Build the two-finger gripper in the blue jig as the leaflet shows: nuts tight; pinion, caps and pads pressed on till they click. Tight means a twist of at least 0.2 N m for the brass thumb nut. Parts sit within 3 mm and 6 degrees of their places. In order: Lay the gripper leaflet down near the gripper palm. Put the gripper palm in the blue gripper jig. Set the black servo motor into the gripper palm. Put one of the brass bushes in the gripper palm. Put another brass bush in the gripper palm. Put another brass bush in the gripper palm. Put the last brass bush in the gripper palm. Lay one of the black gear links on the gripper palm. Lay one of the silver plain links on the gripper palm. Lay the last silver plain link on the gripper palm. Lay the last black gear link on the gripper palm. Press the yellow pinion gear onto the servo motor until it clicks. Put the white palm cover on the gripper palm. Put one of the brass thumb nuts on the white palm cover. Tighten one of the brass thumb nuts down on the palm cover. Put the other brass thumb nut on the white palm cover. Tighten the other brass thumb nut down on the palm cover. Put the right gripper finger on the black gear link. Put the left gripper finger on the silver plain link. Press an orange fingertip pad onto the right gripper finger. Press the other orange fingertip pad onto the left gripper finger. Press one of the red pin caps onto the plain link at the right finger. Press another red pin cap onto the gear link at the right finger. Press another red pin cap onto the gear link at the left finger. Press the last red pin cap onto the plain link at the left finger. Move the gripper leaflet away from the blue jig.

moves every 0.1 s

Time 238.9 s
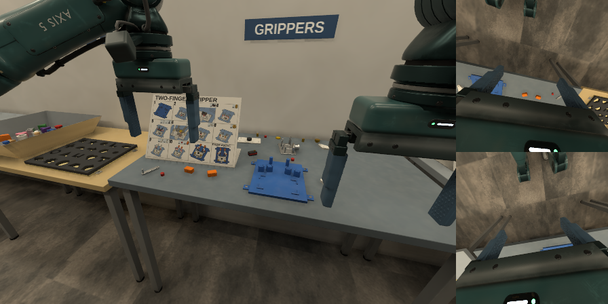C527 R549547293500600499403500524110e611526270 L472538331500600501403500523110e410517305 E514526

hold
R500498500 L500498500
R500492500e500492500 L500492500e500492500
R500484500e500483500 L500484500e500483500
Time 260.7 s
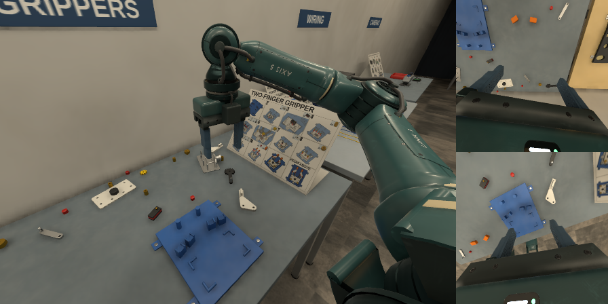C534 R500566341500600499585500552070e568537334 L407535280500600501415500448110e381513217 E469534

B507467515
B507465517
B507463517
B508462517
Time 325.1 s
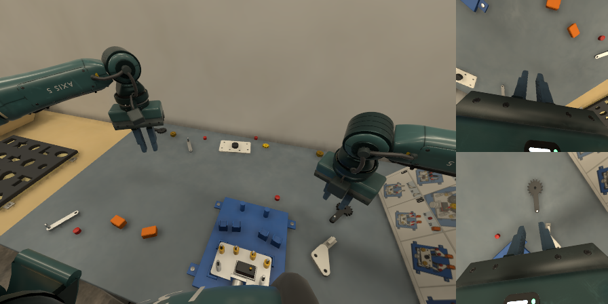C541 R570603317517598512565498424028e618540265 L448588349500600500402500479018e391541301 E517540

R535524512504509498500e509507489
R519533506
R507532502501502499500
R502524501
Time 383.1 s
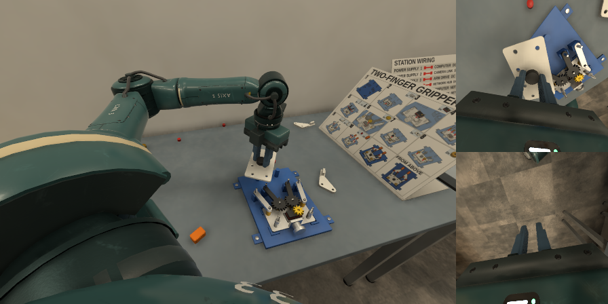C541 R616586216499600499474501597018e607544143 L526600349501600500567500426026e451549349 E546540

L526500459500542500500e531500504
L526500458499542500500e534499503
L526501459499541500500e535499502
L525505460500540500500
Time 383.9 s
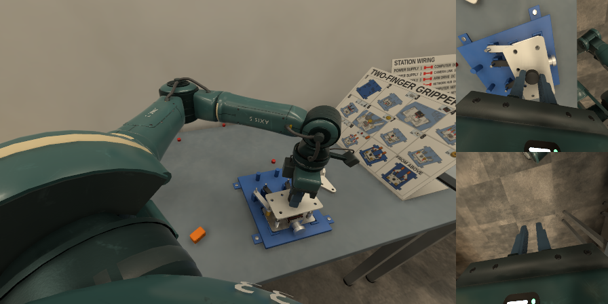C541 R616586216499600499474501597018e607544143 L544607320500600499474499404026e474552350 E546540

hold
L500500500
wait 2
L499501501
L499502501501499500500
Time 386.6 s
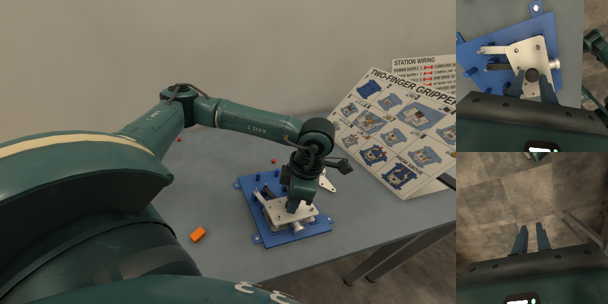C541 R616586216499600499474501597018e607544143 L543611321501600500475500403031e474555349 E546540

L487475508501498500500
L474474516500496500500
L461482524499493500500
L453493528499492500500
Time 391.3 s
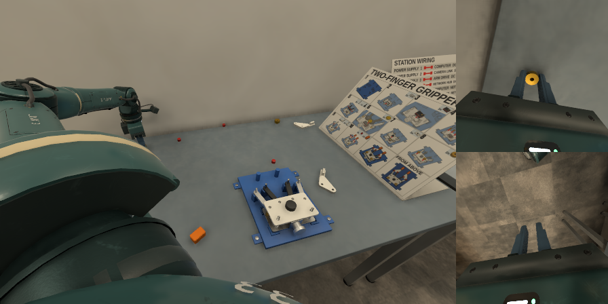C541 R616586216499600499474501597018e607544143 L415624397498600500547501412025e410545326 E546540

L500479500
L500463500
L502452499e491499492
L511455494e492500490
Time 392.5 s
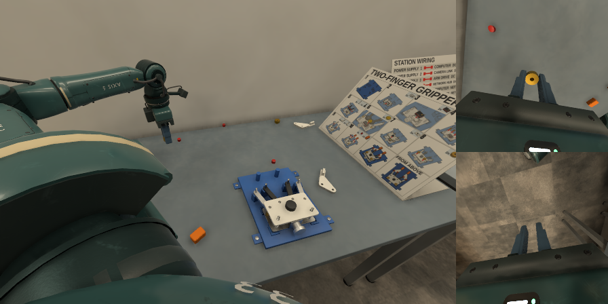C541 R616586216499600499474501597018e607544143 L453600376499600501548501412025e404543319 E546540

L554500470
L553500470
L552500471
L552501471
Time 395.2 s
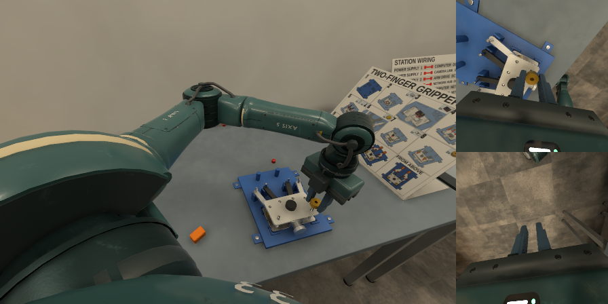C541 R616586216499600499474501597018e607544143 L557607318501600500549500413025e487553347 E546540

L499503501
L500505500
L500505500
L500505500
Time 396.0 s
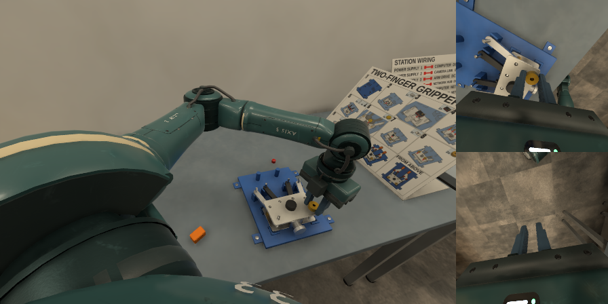C541 R616586216499600499474501597018e607544143 L557611318500600500549500413025e488555347 E546540

L500502500
hold
hold
L500501501500516500500
L500500500500533500500
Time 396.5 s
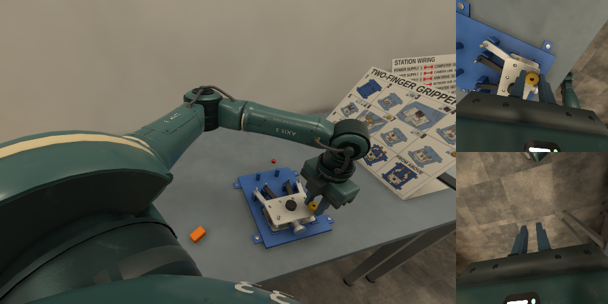C541 R616586216499600499474501597018e607544143 L557611318500600500535500406025e488555347 E546540

L500500500500545500500e499494501
L500500500500553500500
L500500500500556500500
L500500501500556500500
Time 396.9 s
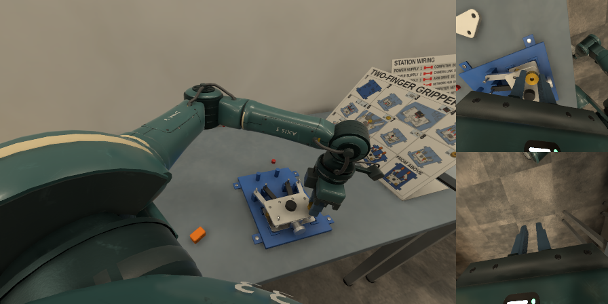C541 R616586216499600499474501597018e607544143 L557612318500600500459500409025e488554347 E546540

L500500501500556500500
L500500501500556500500
L500500501500557500500
L500500501500556500500e499494501
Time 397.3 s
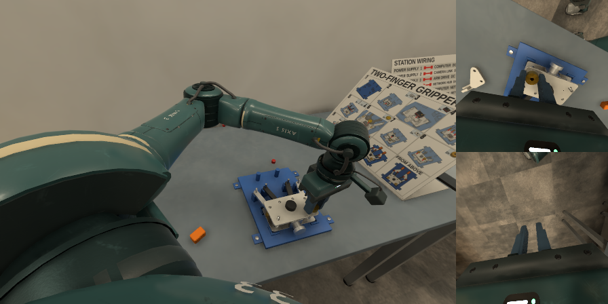C541 R616586216499600499474501597018e607544143 L557612318500600501405501469025e488553347 E546540

L500500501500556500500
L500500501500556500500
L500500501500557500500
L500500501500557500500
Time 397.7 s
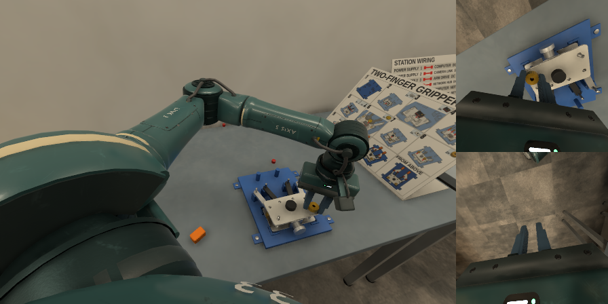C541 R616586216499600499474501597018e607544143 L557612318501600501408501539025e488551347 E546540

L500500501500557500500
L500500501500556500500
L500500500500557500500e501494500
L500500500500555500500
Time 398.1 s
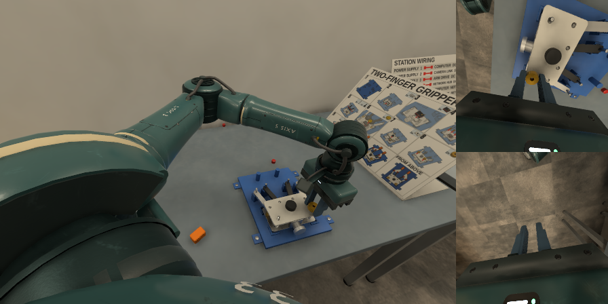C541 R616586216499600499474501597018e607544143 L557612318501600500477500597025e487550347 E546540

L500500500500547500500
L500500500500537500500
L500500500500521501500
hold
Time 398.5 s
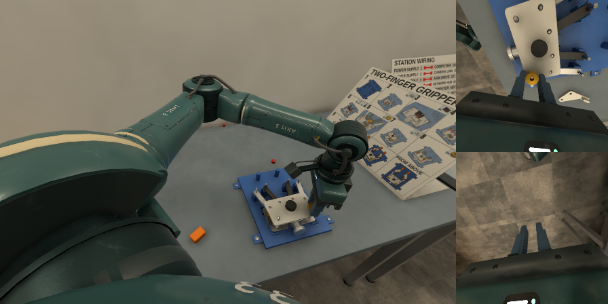C541 R616586216499600499474501597018e607544143 L557612318501600500522500598025e488549347 E546540

hold
hold
L500500500500500500514
L500500500500500500508
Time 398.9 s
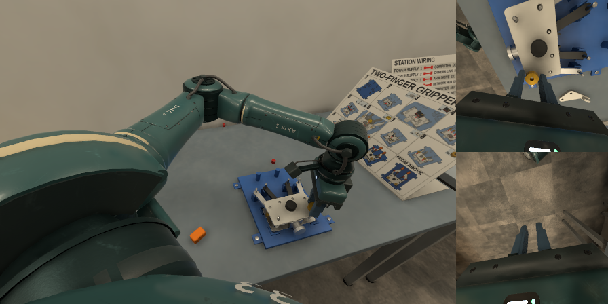C541 R616586216499600499474501597018e607544143 L557612318501600500522500598034e488549347 E546540

hold
hold
L500500500500496500500
L500500500500481500500
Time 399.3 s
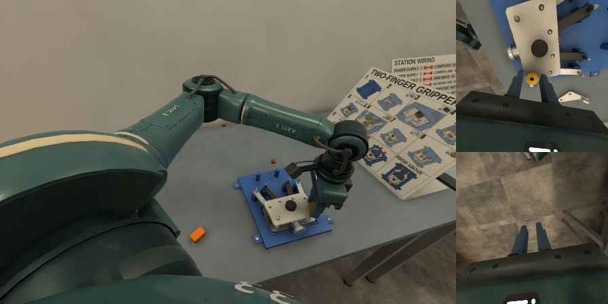C541 R616586216499600499474501597018e607544143 L557612318501600500516500599033e488549347 E546540

L500500500500465500500
L500500500500452500500
L500500500500444500500
L500500500500441500500
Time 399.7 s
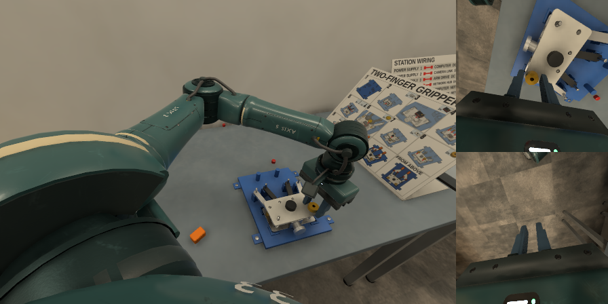C541 R616586216499600499474501597018e607544143 L557612318501600500447500585033e488550347 E546540

L500500500500441500500
L500500500500441500500
L500500500500441500500
L500500500500441500500e500500500
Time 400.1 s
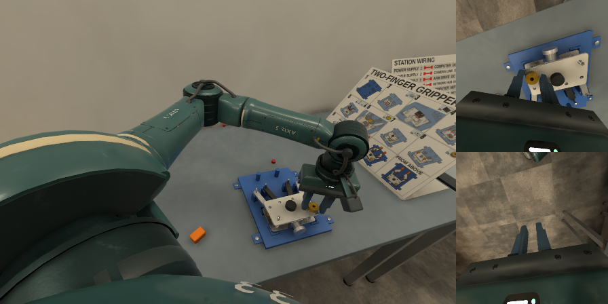C541 R616586216499600499474501597018e607544143 L557612318500600500401500513033e488552347 E546540

L500500500500440500500
L500500500500441500500
L500500500500442500500
L500500500501441500500
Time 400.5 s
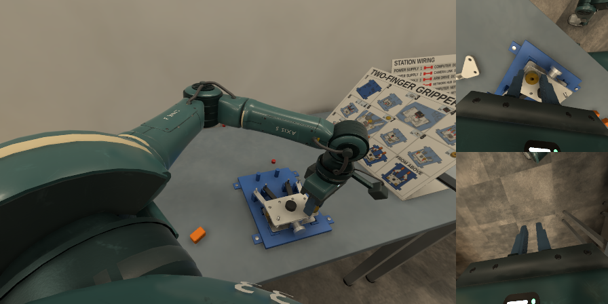C541 R616586216499600499474501597018e607544143 L557612318500600500426500433033e488553347 E546540

L500500500501440500500
L500500500500441500500
L500500500500442500500
L500501500500442500500
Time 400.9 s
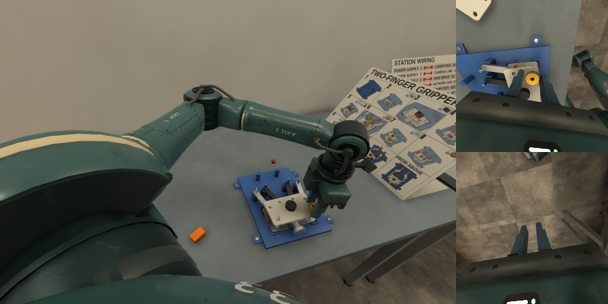C541 R616586216499600499474501597018e607544143 L557612318500600500504500400033e488555347 E546540

L500500500500441500500
L500500500500441500500e500501500
L500500500500441500500
L500500500500441500500
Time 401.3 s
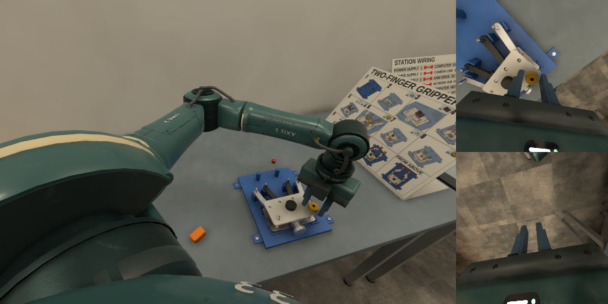C541 R616586216499600499474501597018e607544143 L557612318500600499579499439033e487556347 E546540

L500500500500440500500
L500500500500441500500
L500500500500441501500
L500500500500441501500
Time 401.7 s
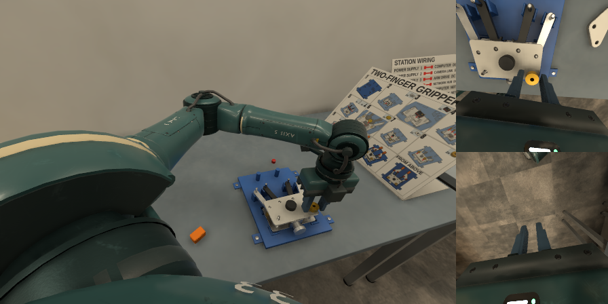C541 R616586216499600499474501597018e607544143 L557612318500600499598500522033e487558346 E546540

L500500500500443500500
L500500500500452500500
L500500500500464500500
L501500500500480500500
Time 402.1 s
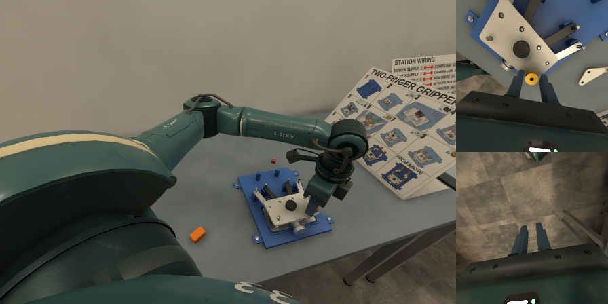C541 R616586216499600499474501597018e607544143 L557612318501600499566500575033e487560346 E546540

L500500500500493500485
hold
hold
hold
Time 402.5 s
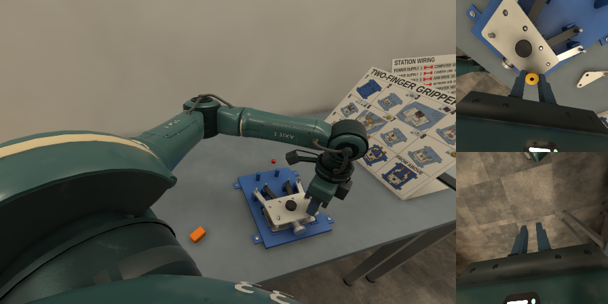C541 R616586216499600499474501597018e607544143 L557612318501600499564500577025e487560346 E546540

L500500500500505500500
L500500500500519500500
L500500500500535500504
L500501500500548500500e501492501
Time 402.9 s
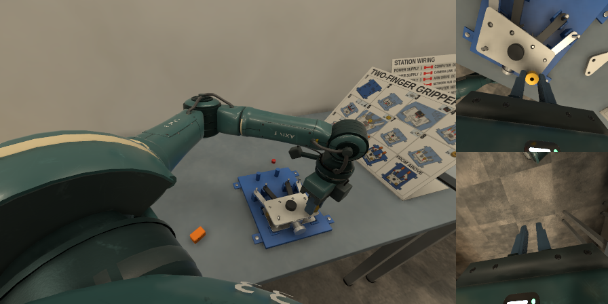C541 R616586216499600499474501597018e607544143 L557612318501600499587500550025e487560346 E546540

L500501500500555500500
L500501500500559500500
L500501500500559500500
L500501500500560500500
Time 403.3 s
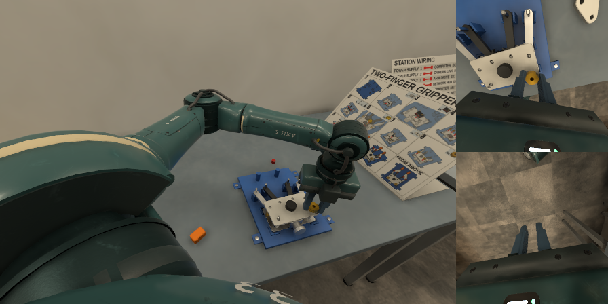C541 R616586216499600499474501597018e607544143 L557612318500600499597500477025e487557346 E546540

L500501500500559500500
L500501500500560500500
L500501500500560500500
L500501500500559500500
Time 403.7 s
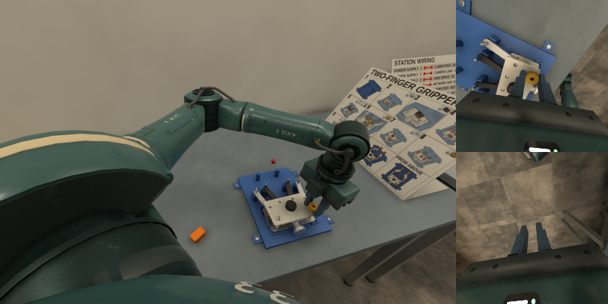C541 R616586216499600499474501597018e607544143 L557612318500600500535500406025e488556347 E546540

L500501500500559500500e500493501
L500501500500560500500
L500501500499560500500
L500501500499559500500
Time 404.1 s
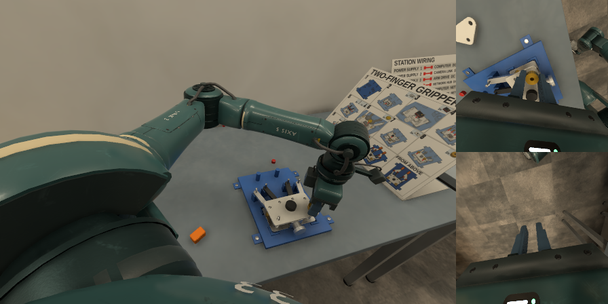C541 R616586216499600499474501597018e607544143 L557612318500600500450500414025e488553347 E546540

L500501500500559500500
L500501500500559500500
L500501500500559500500
L500501501500559500500
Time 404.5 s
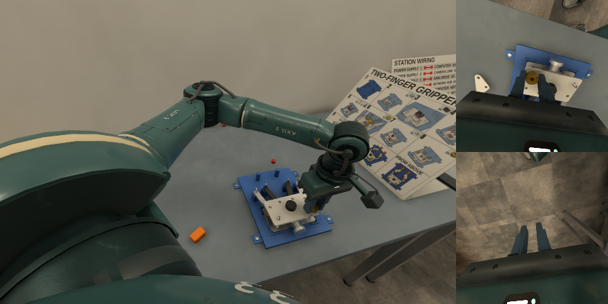C541 R616586216499600499474501597018e607544143 L557612318501600501402501483025e488553347 E546540

L500501500499560500500e499493501
L500501500499559500500
L500501500500559500500
L500501500500560500500
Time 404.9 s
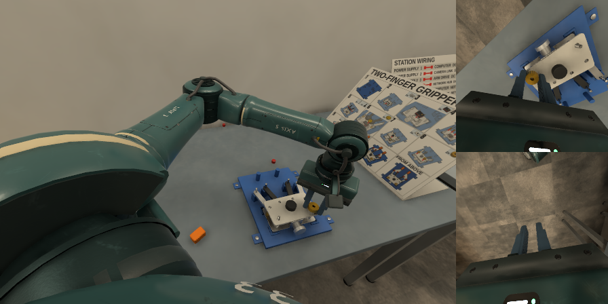C541 R616586216499600499474501597018e607544143 L557612318501600500424501565025e488550347 E546540

L500501500500559500500
L500501500500559500500
L500501500500557500500
L500501500500549500500
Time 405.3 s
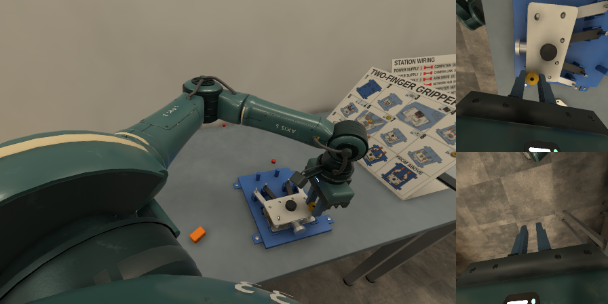C541 R616586216499600499474501597018e607544143 L557612318501600500498500600025e488550347 E546540

L500501500500537500500
L500501500500520500500
hold
hold
